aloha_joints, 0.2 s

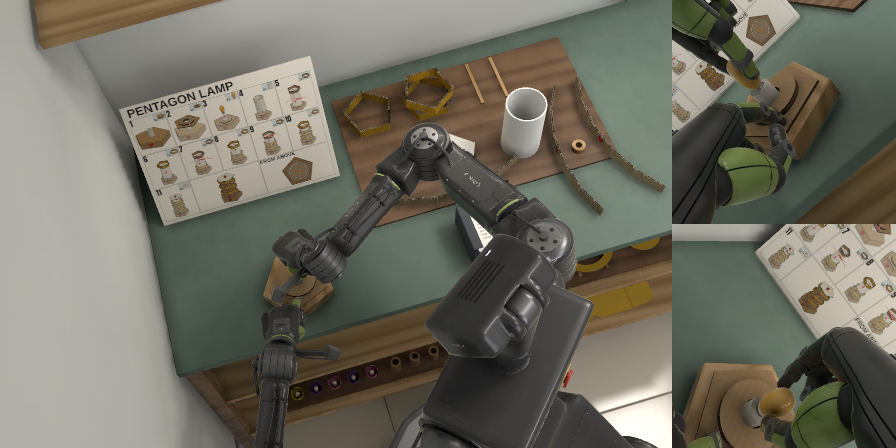R joints 79 27 -91 107 39 -94 99, 510 -86 103, 4 -2 -100, 94 -33 4, 14, tips 16 27 124, 15 68 125, 7 45 70, -10 42 62, -21 40 56. L joints 55 36 -75 106 52 -45 13, 458 11 35, 8 -14 -99, -55 82 -16, 0, tips 32 -78 94, 29 -110 121, 6 -40 64, -10 -37 58, -22 -37 55. Torso joints 391. Base. Camera -68 450 1740, 30 -36 -88, -87 -48 -9
[0.952, 0.636, -1.313, 1.850, 0.912, -0.783, 0.230, 0.00, 0.032, -0.078, 0.094, 0.029, -0.110, 0.121, 0.006, -0.040, 0.064, -0.010, -0.037, 0.058, -0.022, -0.037, 0.055, 1.371, 0.478, -1.581, 1.862, 0.688, -1.634, 1.720, 0.15, 0.016, 0.027, 0.124, 0.015, 0.068, 0.125, 0.007, 0.045, 0.070, -0.010, 0.042, 0.062, -0.021, 0.040, 0.056, 0.391, 0.000, 0.000, 0.000]

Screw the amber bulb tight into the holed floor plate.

[0.955, 0.629, -1.321, 1.841, 0.913, -0.799, 0.228, 0.00, 0.033, -0.078, 0.094, 0.028, -0.103, 0.124, 0.006, -0.040, 0.064, -0.010, -0.037, 0.058, -0.022, -0.037, 0.055, 1.369, 0.478, -1.582, 1.859, 0.687, -1.631, 1.719, 0.11, 0.002, 0.031, 0.124, 0.028, 0.064, 0.125, 0.007, 0.045, 0.069, -0.010, 0.042, 0.062, -0.021, 0.040, 0.055, 0.391, 0.000, 0.000, 0.000]
